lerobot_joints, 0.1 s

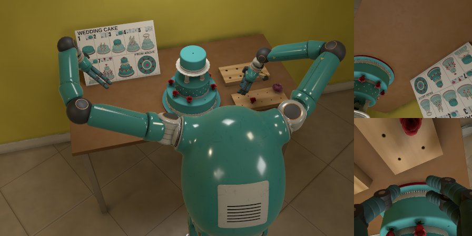R joints 138 76 -119 116 -70 45 71, 489 -164 843, 9 30 -95, -96 28 -1, 34, tips 0 -26 145, 12 25 147, -12 25 147. L joints 90 119 -56 83 -55 87 41, 449 540 1026, 25 -24 -94, 69 72 0, 126, tips 0 102 126, 12 -101 129, -12 -102 128. Torso joints 371. Base. Camera -754 281 2104, 65 -6 -76, -10 -99 0
{"right_j1.pos": 137.9, "right_j2.pos": 76.5, "right_j3.pos": -119.0, "right_j4.pos": 116.0, "right_j5.pos": -70.3, "right_j6.pos": 45.3, "right_j7.pos": 70.6, "right_grip.pos": 27, "right_thumb_x.pos": 0.0, "right_thumb_y.pos": -26.1, "right_thumb_z.pos": 145.3, "right_index_x.pos": 11.5, "right_index_y.pos": 25.3, "right_index_z.pos": 146.9, "right_middle_x.pos": -11.5, "right_middle_y.pos": 25.2, "right_middle_z.pos": 146.7, "left_j1.pos": 90.1, "left_j2.pos": 118.5, "left_j3.pos": -55.7, "left_j4.pos": 83.1, "left_j5.pos": -55.1, "left_j6.pos": 87.3, "left_j7.pos": 41.4, "left_grip.pos": 100, "left_thumb_x.pos": 0.0, "left_thumb_y.pos": 101.6, "left_thumb_z.pos": 125.7, "left_index_x.pos": 11.5, "left_index_y.pos": -101.5, "left_index_z.pos": 129.1, "left_middle_x.pos": -11.5, "left_middle_y.pos": -102.3, "left_middle_z.pos": 128.5, "t1.pos": 371.4, "forward.pos": 0.0, "left.pos": 0.0, "turn_left.pos": 0.0}

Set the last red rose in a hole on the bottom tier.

{"right_j1.pos": 136.2, "right_j2.pos": 83.2, "right_j3.pos": -121.8, "right_j4.pos": 119.2, "right_j5.pos": -75.3, "right_j6.pos": 43.9, "right_j7.pos": 72.3, "right_grip.pos": 27, "right_thumb_x.pos": 0.0, "right_thumb_y.pos": -25.7, "right_thumb_z.pos": 145.2, "right_index_x.pos": 11.5, "right_index_y.pos": 24.9, "right_index_z.pos": 146.8, "right_middle_x.pos": -11.5, "right_middle_y.pos": 24.7, "right_middle_z.pos": 146.6, "left_j1.pos": 90.1, "left_j2.pos": 118.5, "left_j3.pos": -55.7, "left_j4.pos": 83.1, "left_j5.pos": -55.2, "left_j6.pos": 87.3, "left_j7.pos": 41.5, "left_grip.pos": 100, "left_thumb_x.pos": 0.0, "left_thumb_y.pos": 101.9, "left_thumb_z.pos": 125.1, "left_index_x.pos": 11.5, "left_index_y.pos": -102.8, "left_index_z.pos": 128.9, "left_middle_x.pos": -11.5, "left_middle_y.pos": -102.3, "left_middle_z.pos": 128.5, "t1.pos": 371.4, "forward.pos": 0.2, "left.pos": 0.1, "turn_left.pos": 0.0}
